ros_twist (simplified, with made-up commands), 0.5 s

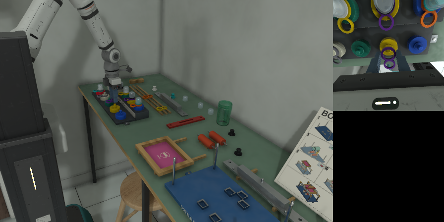R 189 -420 81, 0 0 -100, -100 -1 0, 35. Base. Camera -986 -26 631, 76 -46 -45, -50 -86 3

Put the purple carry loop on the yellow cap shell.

twist: {linear: {x: -0.001, y: 0.001, z: -0.003}, angular: {x: -0.01, y: 0.00, z: -0.02}}
gripper: {position: 0.031}
cmd_vel: {linear: {x: 0.000, y: 0.000}, angular: {z: 0.000}}
